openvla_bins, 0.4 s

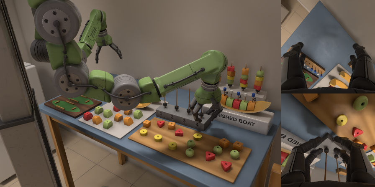R 253 89 947, 5 76 65, -99 13 -7, 31, tips 18 -24 146, 18 24 146, -18 23 146, -18 -24 146. L -194 -219 1454, 16 80 58, 98 -19 -1, 126, tips 18 74 147, 18 -74 147, -18 -74 147, -18 74 147. Base. Camera 583, -8 -90 -43

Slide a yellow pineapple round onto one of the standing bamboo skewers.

105 145 100 151 125 131 84 128 127 128 128 130 128 128 130 128 128 126 128 128 128 128 128 128 128 255 128 128 128 128 128 128 128 128 128 128 128 128 128 128 128
